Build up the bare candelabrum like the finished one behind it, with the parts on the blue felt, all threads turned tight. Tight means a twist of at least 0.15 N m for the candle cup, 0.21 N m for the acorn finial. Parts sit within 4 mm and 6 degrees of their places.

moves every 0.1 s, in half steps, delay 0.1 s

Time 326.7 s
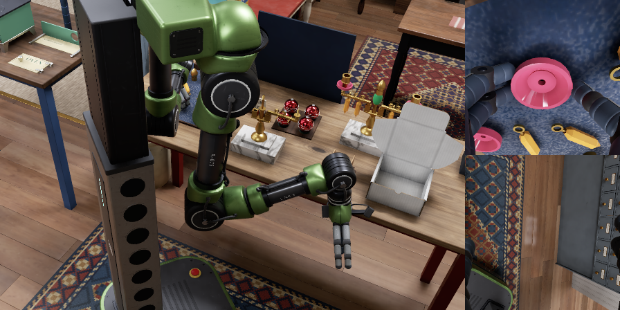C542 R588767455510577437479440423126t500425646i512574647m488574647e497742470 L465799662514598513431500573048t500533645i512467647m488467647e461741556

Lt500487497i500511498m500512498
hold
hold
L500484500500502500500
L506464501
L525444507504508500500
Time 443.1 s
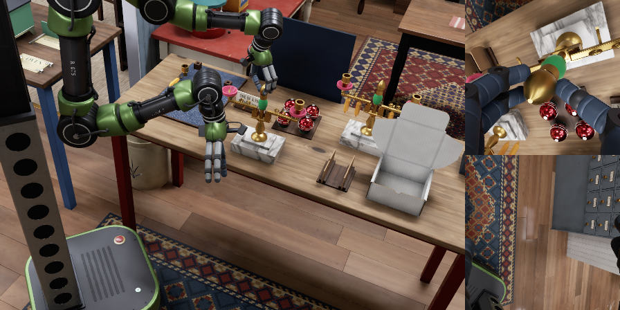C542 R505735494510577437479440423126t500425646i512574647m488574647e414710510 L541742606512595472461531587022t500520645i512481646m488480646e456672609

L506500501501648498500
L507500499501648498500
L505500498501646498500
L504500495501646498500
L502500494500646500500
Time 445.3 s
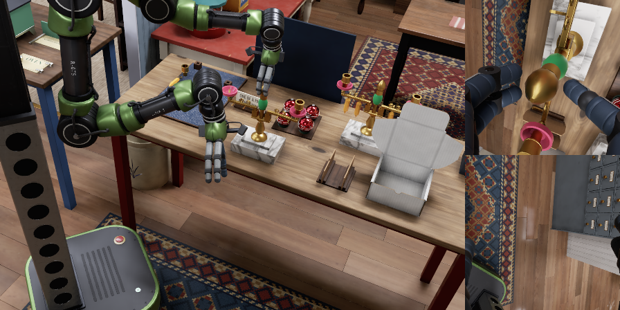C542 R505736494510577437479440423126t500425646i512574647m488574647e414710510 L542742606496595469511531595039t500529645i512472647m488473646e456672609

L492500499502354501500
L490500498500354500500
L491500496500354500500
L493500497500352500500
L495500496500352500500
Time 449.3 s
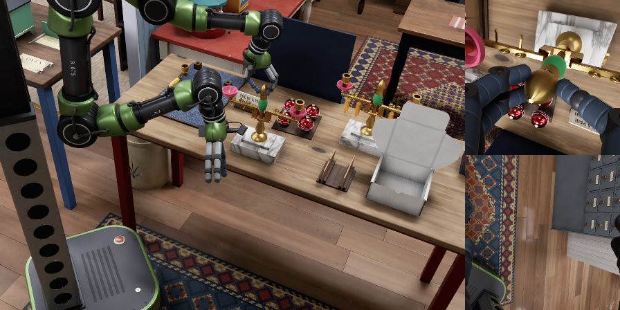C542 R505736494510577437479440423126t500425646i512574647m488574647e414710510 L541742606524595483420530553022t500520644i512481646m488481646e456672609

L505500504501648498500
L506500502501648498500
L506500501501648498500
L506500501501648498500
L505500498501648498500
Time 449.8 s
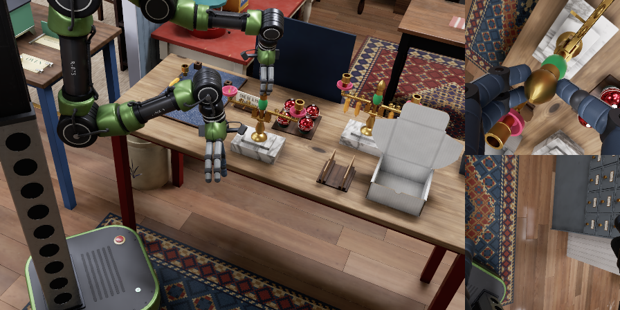C542 R505735494510577437479440423126t500425646i512574647m488574647e414710510 L542742606495595470513531594022t500520644i512481646m488481646e457671609

L504500495500646500500
L504500495500646500500
L502500494501638498500
L502500496499598497500
L499500497499550497500
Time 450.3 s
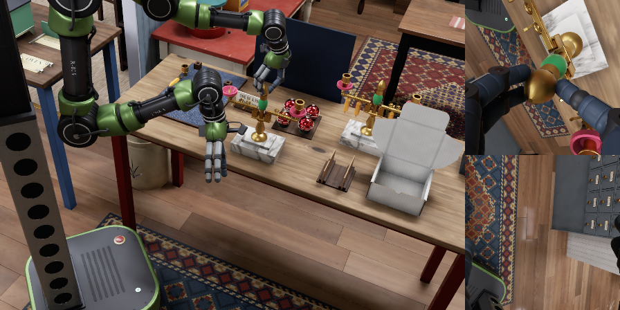C542 R506736494510577437479440423126t500425646i512574647m488574647e414710510 L543742606471595490589531533022t500520644i512481647m488481646e457670608

Lt500492498i500509497m500508498
hold
L497500501500500500500
hold
hold
Lt500494498i500507498m500506498
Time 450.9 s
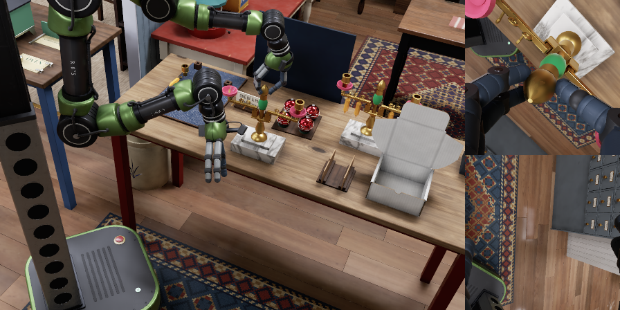C542 R505735494510577437479440423126t500425646i512574647m488574647e414710510 L543742606471595494593530520022t500520645i512480647m488480646e457670608

L497500501500492500500t500498499i500502499m500502499
L497500503499450502500t500501500i500499500m500499500
L493500506499402502500t500502500i500498500m500498500
L492500508500368500500t500503500i500497500m500497500
L491502507500356500500t500504500i500496500m500496500
L489502506502354501500t500507500i500494500m500494500
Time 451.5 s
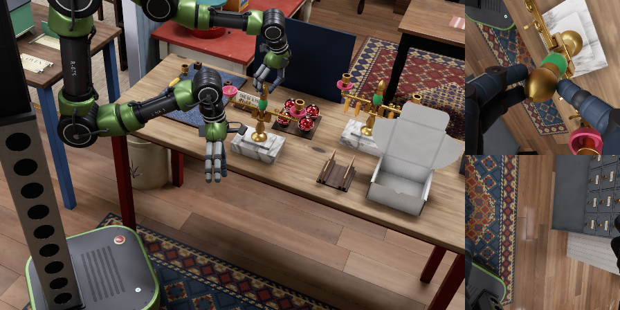C542 R506736494510577437479440423126t500425646i512574647m488574647e414710510 L543742606478595478568531567029t500523645i512477647m488477647e457671609

L489502506502354501500
L490502504502356501500t500503501
L491500501500356500500
L492500499500356500500
L492500499500354500500
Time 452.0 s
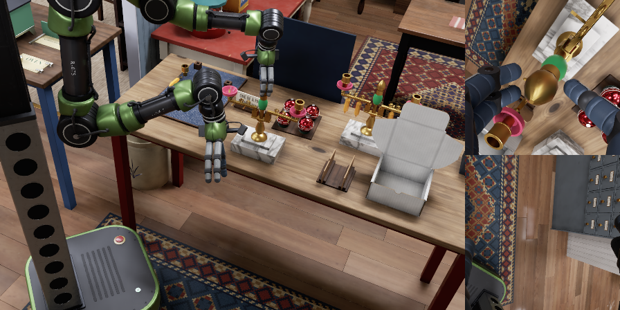C542 R505736494510577437479440423126t500425646i512574647m488574647e414710510 L542742606509595471471531591040t500529646i512472647m488472647e456673609

L491500496502354501500
L491500496502354501500
L493500495500356500500
L495502496500356500500
L498502495500356500500
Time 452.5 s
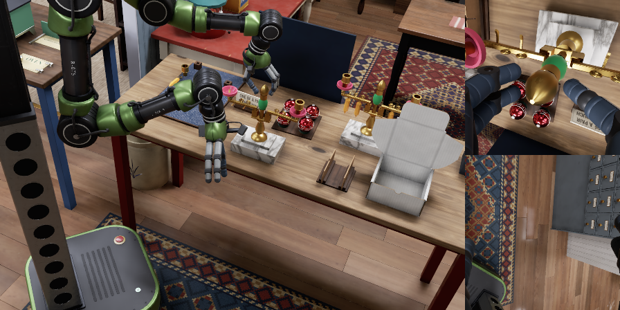C542 R505736494510577437479440423126t500425646i512574647m488574647e414710510 L541742605530595496406531516040t500529646i512472647m488472647e455673608

L498500495499354502500
L500500496498354499500
L502500496498354499500
L502500496498356499500
L503500499498356499500
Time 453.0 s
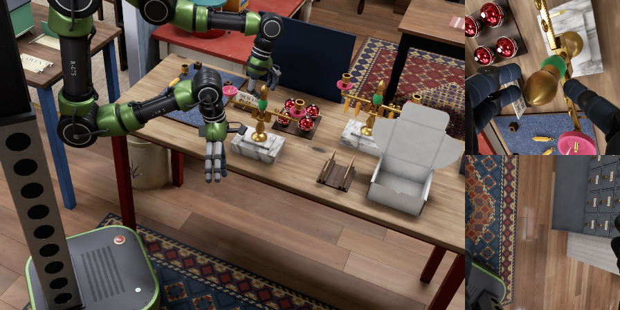C542 R505736494510577437479440423126t500425646i512574647m488574647e414710510 L542743605518595525443531423040t500529646i512472647m488472647e456672608

L502500501498354499500
L504500502500354500500
L504500502500354500500
L503500503501356498500t500499500i500501500
L502502505501356498500t500495498i500503499m500503499
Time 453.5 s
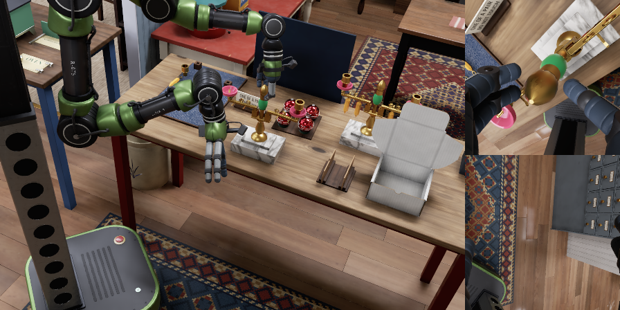C542 R505736494510577437479440423126t500425646i512574647m488574647e414710510 L542742605485595528543531415040t500529646i512472647m488472647e458670608

L502502505499364497500t500496500i500504500m500503500
L501500503499404497500t500490500i500511500m500511500
L499500502499450497500t500496499i500504499m500503499
Lt500485495i500511497m500511497
Lt500478490i500517494m500517494
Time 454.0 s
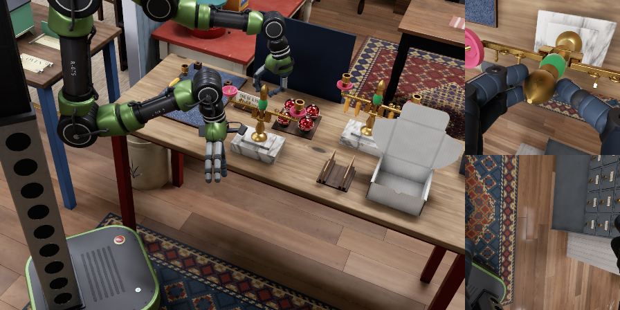C542 R505736494510577437479440423126t500425646i512574647m488574647e414710510 L543743605471595510589530467025t500521645i512479646m488478646e457670608

Lt500476489i500519493m500519493
L496498498500502500500i500519493m500519494
hold
Lm500519493
hold
L496498498500508500500
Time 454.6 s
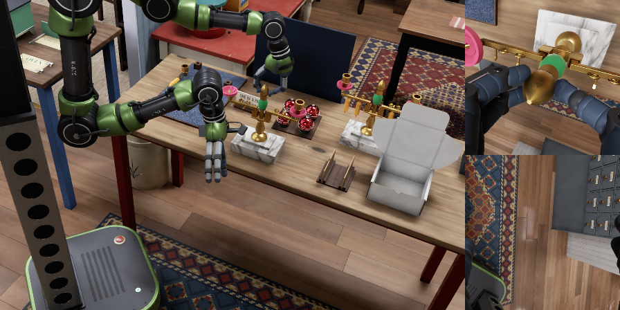C542 R506736494510577437479440423126t500425646i512574647m488574647e414710510 L543743605472595510589530467021t500518644i512481646m488480646e457670608

L494498498500548500500
L493498495500594500500
L492498494500628500500
L490498493500642500500
L489498495500644500500
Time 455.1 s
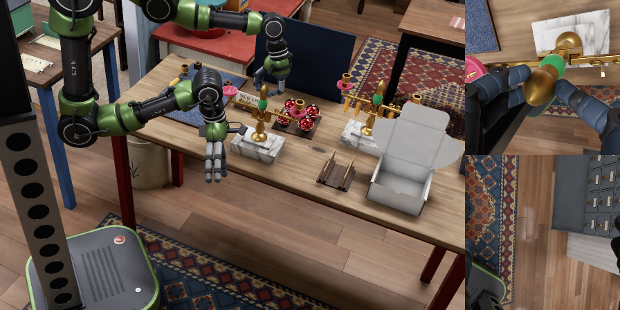C542 R506736494510577437479440423126t500425646i512574647m488574647e414710510 L543743605481595524559531425021t500519644i512481646m488480646e457671608

L488498497500644500500
L487498499499644502500
L488498502499644502500
L490498504499644502500
L489498506500642500500
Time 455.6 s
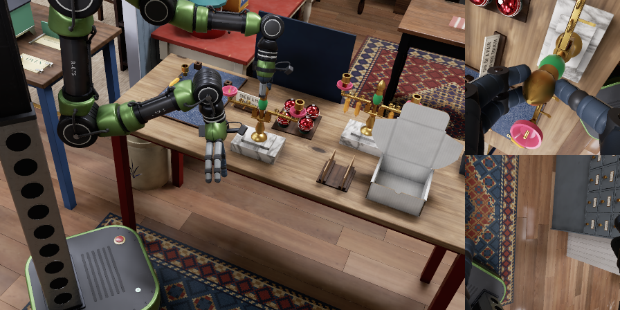C542 R505736494510577437479440423126t500425646i512574647m488574647e414710510 L542743605512595528460530413021t500518644i512481646m488480646e455673608

L491498507500642500500
L492498508500642500500
L494498508502644501500
L496498509502644501500
L499498508502644501500
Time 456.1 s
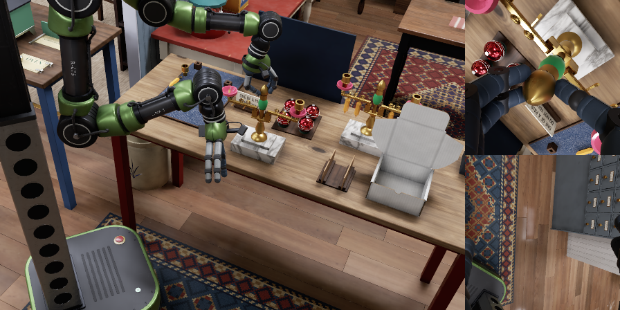C542 R505736494510577437479440423126t500425646i512574647m488574647e414710510 L541743605530595502405530494021t500519644i512481646m488480646e455674608

L501498509500642500500
L501498507500630500500
L501498507500614500500
L501500503502594501500
L498500499501576498500t500480492i500522491
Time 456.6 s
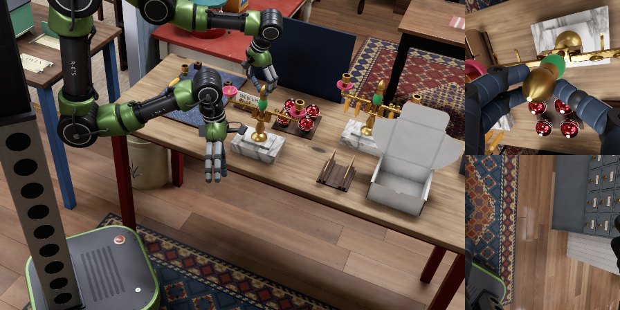C542 R506736494510577437479440423126t500425646i512574647m488574647e414710510 L541743607518595476441530575020t500517643i512479647m488482645e456672609

L495500496501548498500
Li500525490m500513495
hold
L487500495498504499500
Li500526488m500511495
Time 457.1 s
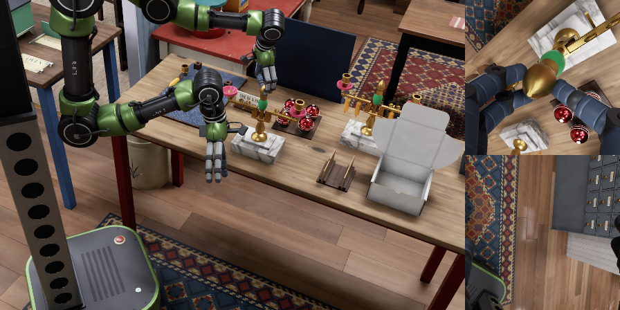C542 R506736494510577437479440423126t500425646i512574647m488574647e414710510 L542743607511596473462529588018t500516643i512478647m488485645e456672609

hold
hold
Lt500488496i500518494m500508497
Lt500497499i500504499m500502499
Lt500501500i500499500m500499500
L488498497t500502500i500498500m500498500
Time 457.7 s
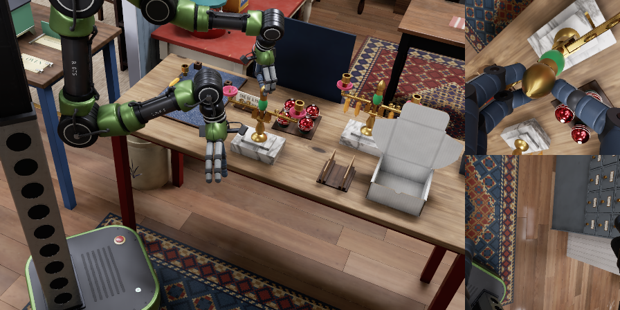C542 R506736494510577437479440423126t500425646i512574647m488574647e414710510 L542742607511596473463529588021t500517643i512475648m488483646e456672609

L489482495t500504500i500498500m500498500
L489462500498500499500t500506500i500496499m500495499
L478448521499492493500t500508501i500497499m500493500
L464446548498480484500t500506502i500499499
L443464578499468471500t500505502
